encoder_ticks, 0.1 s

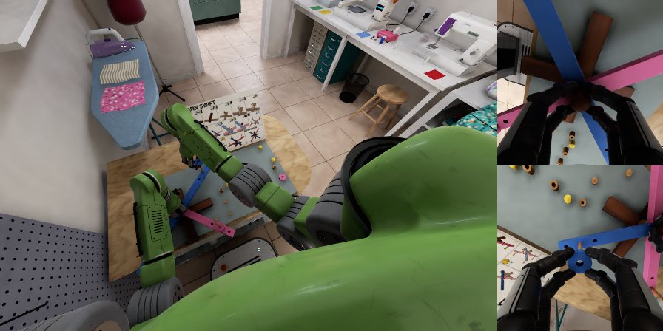R joints -24 12 58 38 127 138 29, 544 13 192, 0 0 -100, -54 84 0, 15, tips 19 -16 146, 18 15 146, -18 14 146, -18 -15 146. L joints -6 -39 74 68 134 129 -21, 407 160 104, 0 -1 -100, 95 32 0, 8, tips 18 13 146, 18 -11 146, -18 -10 145, -18 10 146. Torso joints 694. Base. Camera 95 -27 814, 47 -21 -86, -42 -91 0
1770,2184,2711,2483,3495,3622,2380,15,19,-16,146,18,15,146,-18,14,146,-18,-15,146,1977,1607,2891,2819,3574,3518,1806,8,18,13,146,18,-11,146,-18,-10,145,-18,10,146,694,0,0,2048

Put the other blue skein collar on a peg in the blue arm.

1769,2184,2708,2484,3497,3620,2382,0,19,-5,142,19,1,141,-17,-2,139,-17,0,140,1978,1607,2891,2819,3574,3517,1806,0,18,9,145,20,-3,143,-16,-5,143,-16,4,144,693,0,0,2048
